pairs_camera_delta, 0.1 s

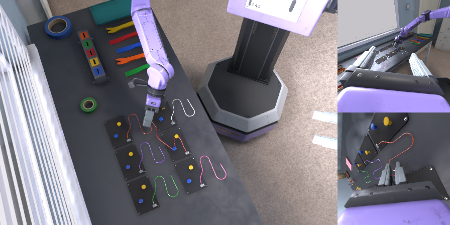R -80 35 1329, -25 84 48, 0 -49 87, 14. L 443 43 1055, -96 -21 18, 28 -67 69, 94. Camera 1233, 0 -44 -90

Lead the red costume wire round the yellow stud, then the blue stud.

R: position x=-1 y=-3 z=-5 rotation rx=+0.1 ry=-0.1 rz=+0.1 | L: position x=+0 y=+0 z=+0
